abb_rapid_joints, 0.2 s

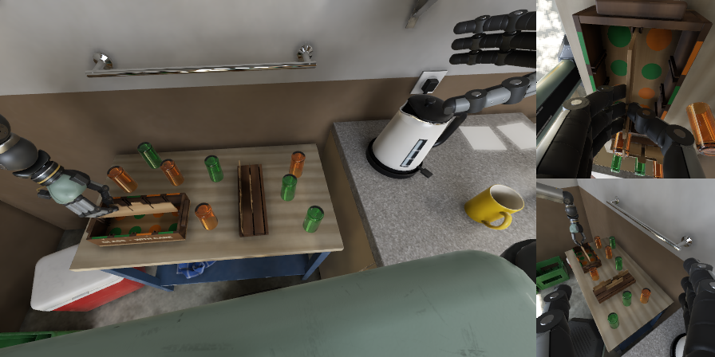R joints 70 135 -49 136 -16 52 -171, 353 -326 545, 57 69 -44, 79 -61 7, 126, tips 0 -75 145, 23 74 147, 0 74 147, -23 74 147. L joints 102 58 -127 81 -67 34 -75, 488 396 129, -19 -35 -92, 98 -16 -14, 0, tips 0 9 144, 23 -5 146, 0 -5 147, -23 -5 146. Torso joints 753. Base. Camera 122 -13 707, 54 -10 -83, -19 -98 0
T_ROB_R: MoveAbsJ [70.3,134.7,-49.4,135.8,-15.5,51.7,-170.8], vmax, fine, tool0;
T_ROB_R: g_MoveTo 126.1;
T_ROB_R: Set_thumb [0.0,-75.4,145.1];
T_ROB_R: Set_index [23.0,73.7,146.7];
T_ROB_R: Set_middle [0.0,73.7,146.7];
T_ROB_R: Set_ring [-23.0,73.7,146.7];
T_ROB_L: MoveAbsJ [102.3,58.1,-127.0,81.4,-66.8,33.7,-75.4], vmax, fine, tool0;
T_ROB_L: g_MoveTo 0.0;
T_ROB_L: Set_thumb [0.0,9.5,144.2];
T_ROB_L: Set_index [23.0,-5.1,146.3];
T_ROB_L: Set_middle [0.0,-5.1,146.6];
T_ROB_L: Set_ring [-23.0,-5.2,146.3];
Set_torso [752.9];
Set_base [0.0,0.0,0.0];

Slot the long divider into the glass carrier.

T_ROB_R: Set_thumb [0.0,-75.3,145.1];
T_ROB_R: Set_index [23.0,73.6,146.8];
T_ROB_R: Set_middle [0.0,73.6,146.8];
T_ROB_R: Set_ring [-23.0,73.6,146.8];
T_ROB_L: MoveAbsJ [102.0,58.0,-127.1,81.0,-66.5,33.6,-75.6], vmax, fine, tool0;
T_ROB_L: Set_thumb [0.0,-13.1,130.3];
T_ROB_L: Set_index [23.0,8.6,139.5];
T_ROB_L: Set_middle [0.0,8.7,140.4];
T_ROB_L: Set_ring [-23.0,7.4,139.6];
Set_base [-0.1,0.0,0.0];
